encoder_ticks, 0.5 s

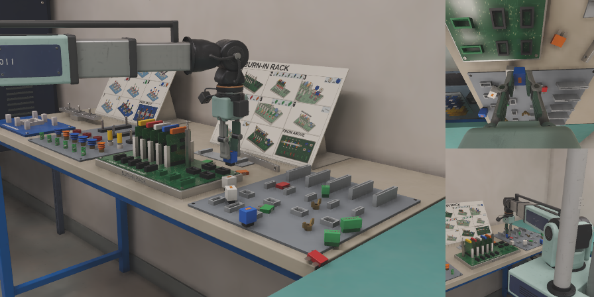R joints 21 90 99 103 0 -89 -112, 669 -242 84, 1 0 -100, 100 1 1, 21. Torso joints 679. Base. Camera -149 -1077 390, 67 70 -25, 73 -69 0
2291,3071,99,103,2048,1034,774,21,679,0,0,2048

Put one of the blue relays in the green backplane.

2263,3054,77,80,2050,1045,808,0,679,0,0,2048
